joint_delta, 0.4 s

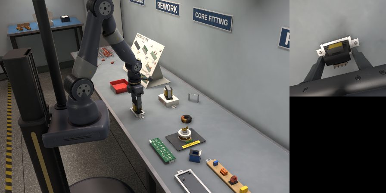R joints -25 30 119 0 30 10, 336 126 65, 0 0 -100, 26 -97 0, 67. Torso joints 529. Base. Camera 199 -1130 771, 13 87 -47, 98 -17 -6

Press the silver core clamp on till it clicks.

R499481499499521501502 B500500500
